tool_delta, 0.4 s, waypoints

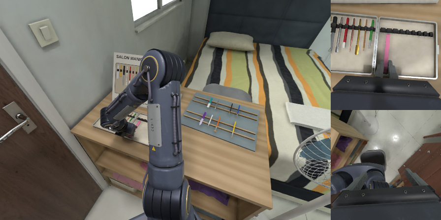R 349 338 -218, 0 100 0, 39 0 -92, 110. L -176 634 489, 16 91 39, 93 0 -37, 11. Base. Head 67 44. Camera 660, 0 70 71, 100 0 0

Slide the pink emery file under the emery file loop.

R500500500500500500500 L501502503500500500489
